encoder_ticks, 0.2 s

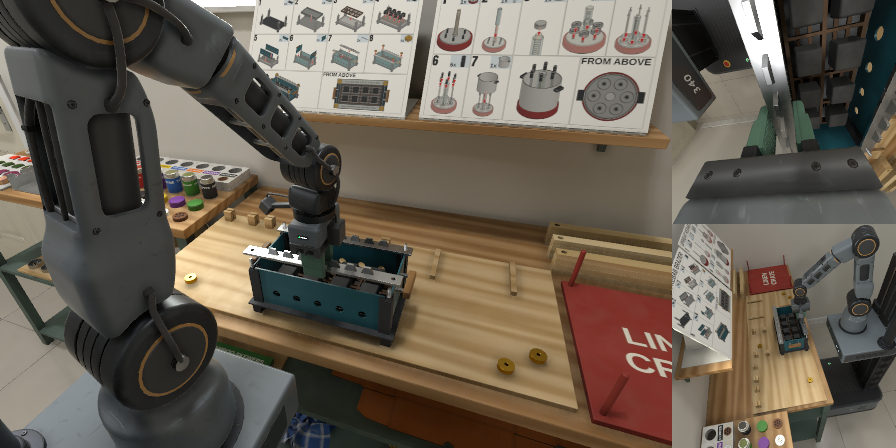R joints 14 1 136 0 43 -104, 350 -70 162, 0 0 -100, 100 2 0, 24. Torso joints 534. Base. Camera -120 -298 560, 79 32 -52, 36 -93 -3
2202,2059,3594,2045,2538,862,24,534,0,0,2048

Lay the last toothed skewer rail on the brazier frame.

2195,2054,3606,2048,2532,867,12,534,0,0,2048
